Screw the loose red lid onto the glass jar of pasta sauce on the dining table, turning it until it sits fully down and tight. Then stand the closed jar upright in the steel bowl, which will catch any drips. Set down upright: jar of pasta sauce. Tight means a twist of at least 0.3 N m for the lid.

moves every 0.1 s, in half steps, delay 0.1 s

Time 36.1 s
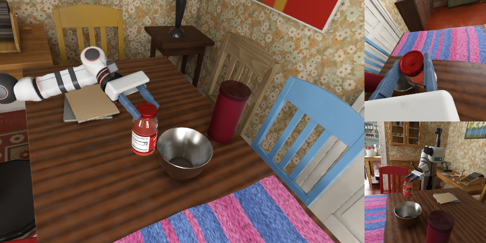C540 R493606376572535440437499423059e393608392

R592484533503460496500
R594486532503460496500
R591486531503462496500
R576486528502468499500
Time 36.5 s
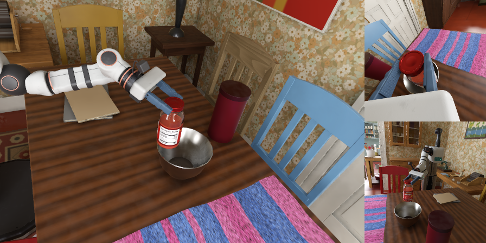C540 R515602382587535464462499408059e402600394

R558488524502474499500
R536490517504482498500
R520494512504488498500
R508496507
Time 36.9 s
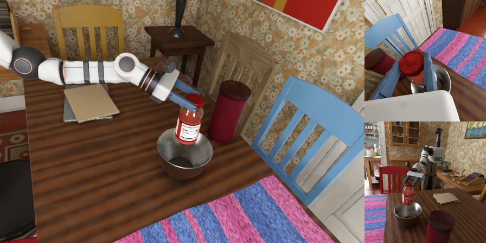C540 R529601387592535481480499402059e411588398

hold
hold
hold
hold
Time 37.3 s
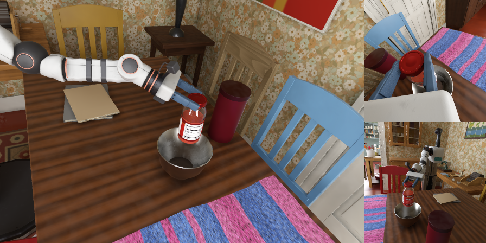C540 R531601388592535484483499401059e413586399

hold
R492494502
R492494502503500496500
R492494502
hold
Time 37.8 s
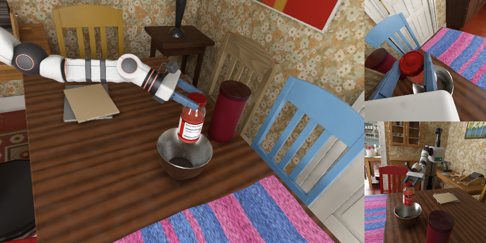C540 R530600388593534484483500401059e412586399

hold
hold
R496502502e503500501
R496514502e503512501
R494528501e502528499
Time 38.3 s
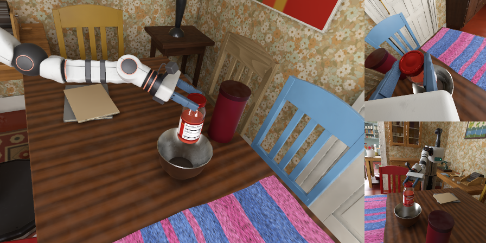C540 R530601388593534484483500401059e412587399

R494538501e502534499
R494542501e503534501
R495536503e503532501
R495530503e503532501
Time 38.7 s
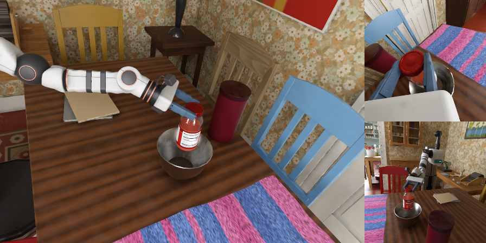C540 R530611388593534484483500401059e412594399

R496526500e503532501
R496530500e503534501
R496534500e503536501
R495534503e503536501
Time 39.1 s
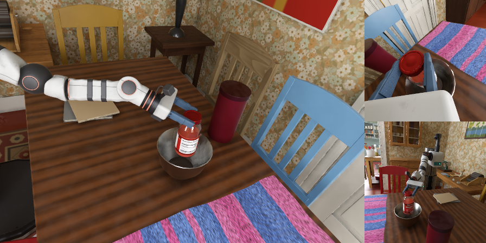C540 R530619388593534484483500401059e412602399

R495532503e503534501
R494530501e502534499
R494530501e502534499
R496530500e503532501
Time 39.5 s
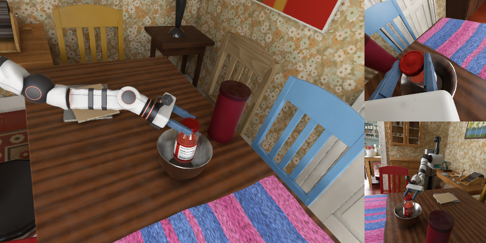C540 R530627388593534484483500401059e412610399

R496530502e503532501
R496530502e503534501
R494530501e502536499
R494524501e502534499
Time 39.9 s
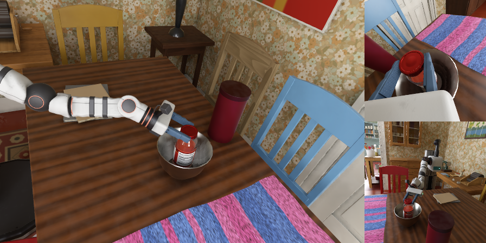C540 R530635388593534484483500401059e412618399

R496512500e502526499
Re504512500
hold
hold
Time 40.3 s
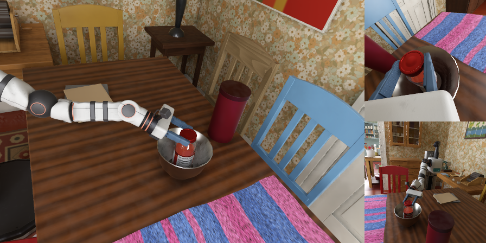C540 R530638388593534484483500401059e412624399

hold
hold
hold
R494506501
R492514502
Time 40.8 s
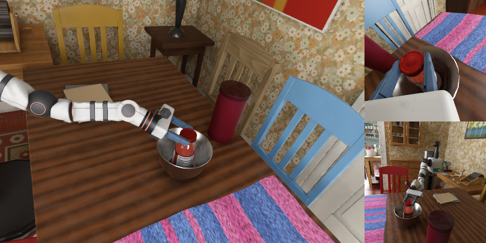C540 R530638388593534484483500401059e412624399

R492514502
R494508501
hold
R496498500
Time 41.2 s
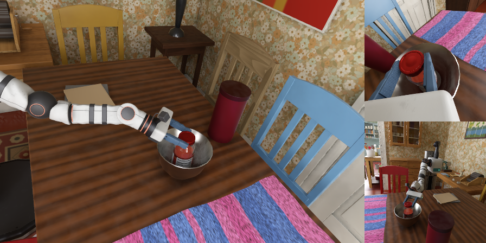C540 R530641388593534484483500401059e412625398

hold
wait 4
R497498499
hold
hold
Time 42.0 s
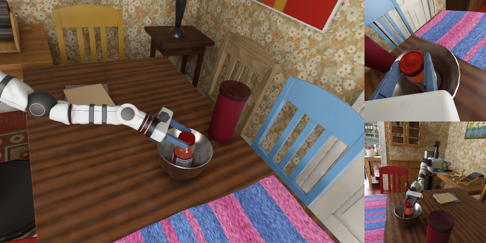C540 R530641388593534484483500401059e412625399

hold
R496500502
R496502502
hold
hold
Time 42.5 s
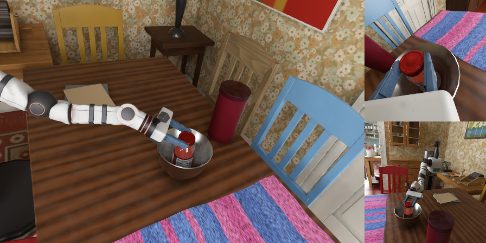C540 R530641388593534484483500401059e412624399

R498504501498500501527
hold
hold
hold
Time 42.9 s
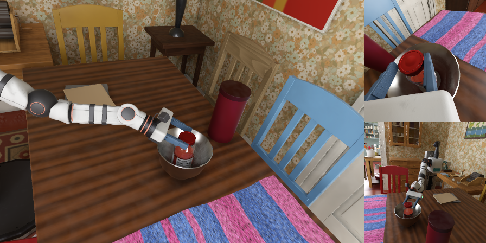C540 R530642388593534484483499401083e412624399

hold
hold
R490492498
R478480493
R461462495
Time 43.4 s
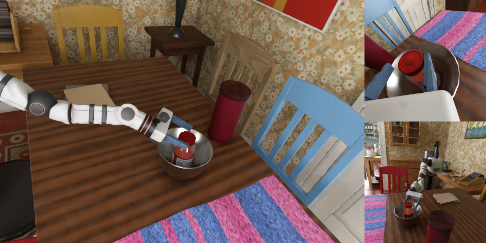C540 R529641388593534484483500401086e411625398

R442444506
R434440512
R443448512
R459462508
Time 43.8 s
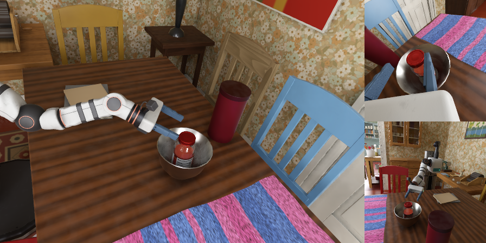C540 R518630388593534484483500401086e404635391

R473474505
R485484501
hold
R496498502
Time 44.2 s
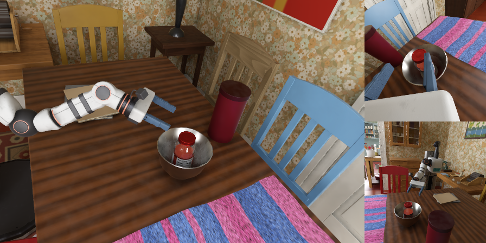C540 R512624389593534484483500401086e402637388

hold
hold
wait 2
R500502500
hold
